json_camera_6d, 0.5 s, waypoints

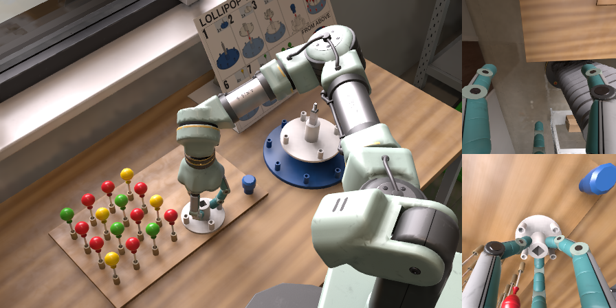R -60 108 1354, 0 67 75, 69 54 -49, 26, tips 0 -22 146, 17 10 146, -18 11 146. L -256 332 758, 1 67 74, 31 -71 64, 142, tips 0 82 147, 71 -41 147, -71 -41 147. Base. Camera 1887, 0 -67 -74
{"right": {"position": [-0.060, 0.108, 1.354], "rotation": [0.727, -0.513, 0.456, 0.686, 0.542, -0.485], "gripper": 0.026, "thumb": [0.000, -0.022, 0.146], "index": [0.017, 0.010, 0.146], "middle": [-0.018, 0.011, 0.146]}, "left": {"position": [-0.256, 0.332, 0.758], "rotation": [-0.951, -0.225, 0.211, 0.308, -0.707, 0.637], "gripper": 0.142, "thumb": [0.000, 0.082, 0.147], "index": [0.071, -0.041, 0.147], "middle": [-0.071, -0.041, 0.147]}, "base": [0.000, 0.000, 0.000]}

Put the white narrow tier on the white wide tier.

{"right": {"position": [-0.028, 0.035, 1.308], "rotation": [0.700, -0.535, 0.473, 0.714, 0.519, -0.469], "gripper": 0.011, "thumb": [0.000, -0.006, 0.139], "index": [-0.003, -0.002, 0.135], "middle": [0.001, -0.001, 0.135]}, "left": {"position": [-0.256, 0.332, 0.758], "rotation": [-0.951, -0.225, 0.211, 0.308, -0.708, 0.636], "gripper": 0.142, "thumb": [0.000, 0.082, 0.147], "index": [0.071, -0.041, 0.147], "middle": [-0.071, -0.041, 0.147]}, "base": [0.000, 0.000, 0.000]}
